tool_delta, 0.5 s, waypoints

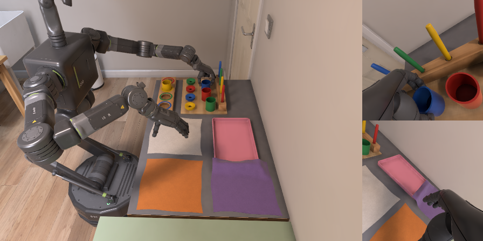R -68 679 688, 0 100 0, 99 0 12, 96, tips 15 -12 123, 21 106 124, 4 106 125, -13 107 122, -28 104 102. L 115 832 1246, -1 100 0, -98 -1 -21, 46, tips 15 -15 124, 24 -77 125, 6 -76 125, -10 -40 62, -21 -40 56. Base. Camera 891, -2 67 74, 100 4 0

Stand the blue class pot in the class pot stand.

R501501500499500500500t500500500i500500500m500500500r500500500l500500500 L500500486501500501485t501477496i499512498m500512497r500499495l500499497 B500500500
